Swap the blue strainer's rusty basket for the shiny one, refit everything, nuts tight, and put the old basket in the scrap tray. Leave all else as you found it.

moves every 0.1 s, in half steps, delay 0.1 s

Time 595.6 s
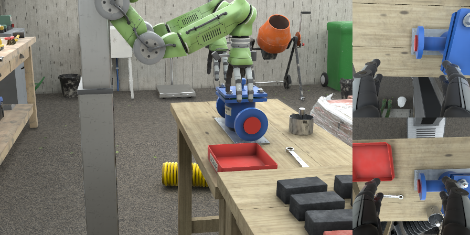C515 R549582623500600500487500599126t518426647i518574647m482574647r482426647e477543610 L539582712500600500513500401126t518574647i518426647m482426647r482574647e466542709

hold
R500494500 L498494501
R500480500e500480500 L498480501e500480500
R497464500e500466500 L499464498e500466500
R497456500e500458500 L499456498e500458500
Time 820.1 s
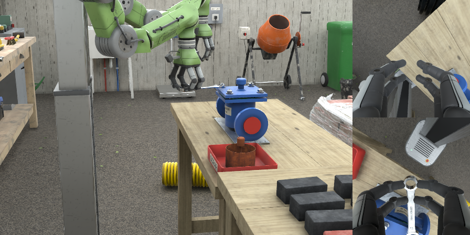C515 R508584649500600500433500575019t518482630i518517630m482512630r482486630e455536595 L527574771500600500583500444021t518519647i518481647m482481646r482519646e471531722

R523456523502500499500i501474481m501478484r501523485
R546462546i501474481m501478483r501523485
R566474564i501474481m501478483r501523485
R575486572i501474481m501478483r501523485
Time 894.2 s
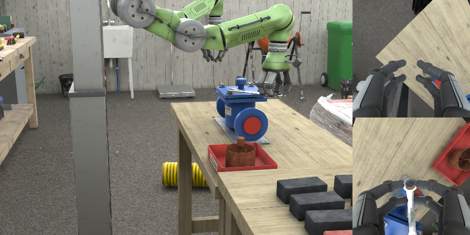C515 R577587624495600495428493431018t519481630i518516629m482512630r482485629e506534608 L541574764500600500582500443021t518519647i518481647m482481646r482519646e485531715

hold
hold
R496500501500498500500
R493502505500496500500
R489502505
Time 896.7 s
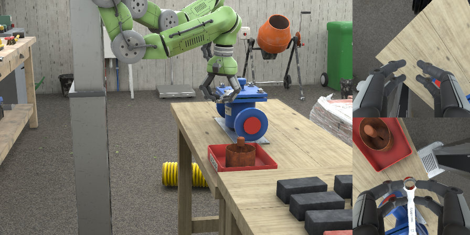C515 R530587616494600502408494539018t519481631i518515629m482511630r482485629e460541596 L541574764500600500582500443021t518519647i518481647m482481646r482519646e485531715

R438500526501538502500
R439502531501538502500
R441502534503538500500
R444502539504538502500
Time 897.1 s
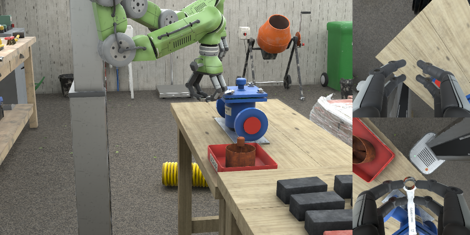C515 R520587622495600504422494563018t519481631i518515629m482511630r482485629e453542589 L541574764500600500582500443021t518519647i518481647m482481646r482519646e485531715

R445500543502538503500
R448500548501538502500
R453500548501536502500
R467500533503522500500
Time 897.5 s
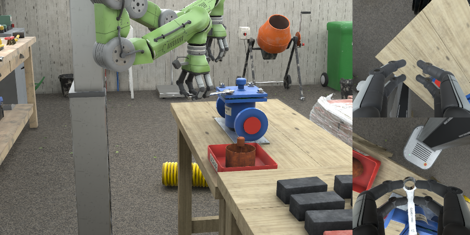C515 R512587630497600505442494582019t519480631i518515629m482511630r482485629e455544580 L541574764500600500582500443021t518519647i518481647m482481646r482519646e485531715

hold
Rt500518489i500478485m500478483r500525484
hold
R485500510501500502500
R481500518501508502500
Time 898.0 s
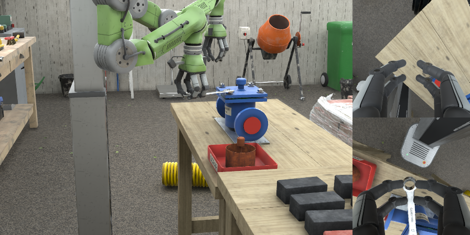C515 R511587631497600506445493583019t520480630i518515629m482511630r482485629e455545580 L541574764500600500582500443021t518519647i518481647m482481646r482519646e485531715

R476500524501512502500
R479500522501510502500
hold
hold
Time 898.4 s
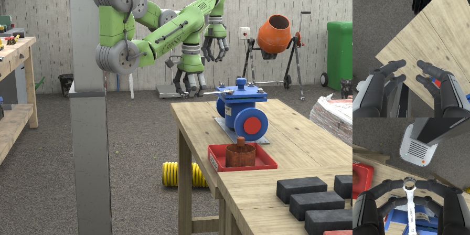C515 R509587633497600507451492587019t520480630i518515629m482511630r482485629e457545578 L541574764500600500582500443021t518519647i518481647m482481646r482519646e485531715

hold
R482498520498508501500
R478498528498514501500
R480500524500510500500
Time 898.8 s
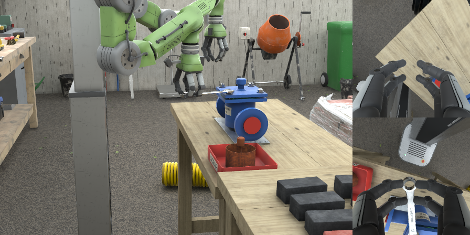C515 R508587635497600506456493589019t520480631i518515629m482511630r482485629e459546578 L541574764500600500582500443021t518519647i518481647m482481646r482519646e485531715

hold
hold
hold
R483500521501508502500
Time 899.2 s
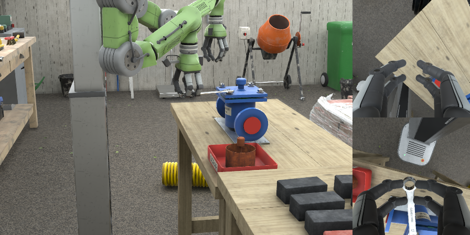C515 R508587636497600507457493590019t520480631i518515629m482511630r482485629e459546577 L541574764500600500582500443021t518519647i518481647m482481646r482519646e485531715

R479500529501514502500
R483498524
R487498516
hold
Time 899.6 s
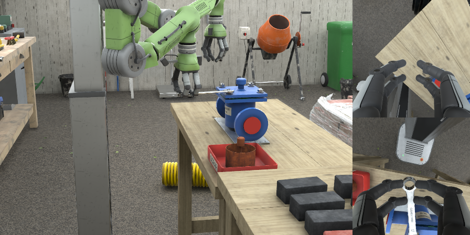C515 R507587638497600507463493593019t520480631i518515629m482511630r482485629e461547577 L541574764500600500582500443021t518519647i518481647m482481646r482519646e485531715

hold
R484500523500508500500
R481498533500514500500
R483498529
R487498519500504503500
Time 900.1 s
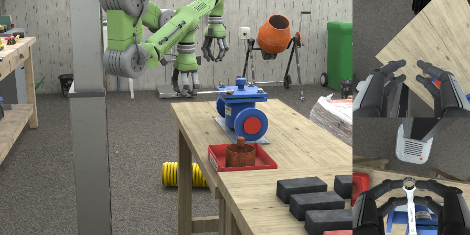C515 R506587641498600507469493595019t520480630i518515629m482511630r482485629e464548577 L541574763500600500582500443021t518519647i518481647m482481646r482519646e485531715

hold
hold
R486500525500508500500
R484500533500514500500
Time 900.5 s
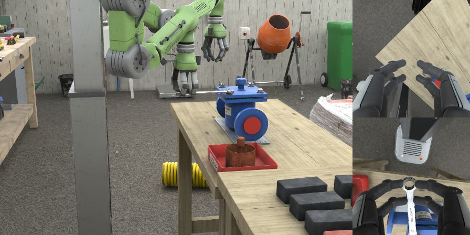C515 R505587641498600507470493595019t520480631i518514629m482511630r482485629e465548578 L541574764500600500582500443021t518519647i518481647m482481646r482519646e485531715

R486498529500510500500
R488498521501504502500
hold
R490498514
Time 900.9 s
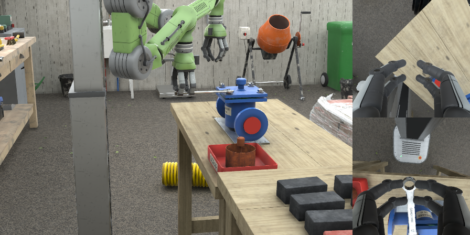C515 R505588644498600507476493597019t520480631i518514629m482511630r482485629e466549578 L541574763500600500582500443021t518519647i518481647m482481646r482519646e485531715

R489498515500502500500
R488498525500508500500
R487498534501512502500
R489498530500510500500
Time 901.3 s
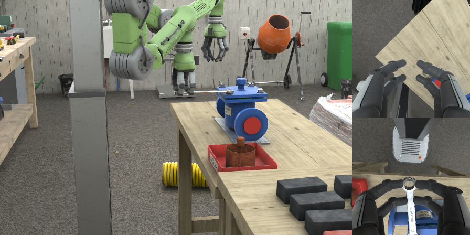C515 R504588645499600507480493598019t520480631i518514629m482511630r482485629e468550579 L541574763500600500582500443021t518519647i518481647m482481646r482519646e485531715

R490498521
hold
hold
R489498527501508502500
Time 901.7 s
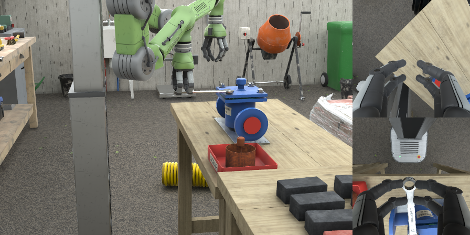C515 R504588647499600507483493598019t520480631i518514629m482511630r482485629e468550580 L541574763500600500582500443021t518519647i518481647m482481646r482519646e485531715

R488498535501514502500
R488498532
hold
hold
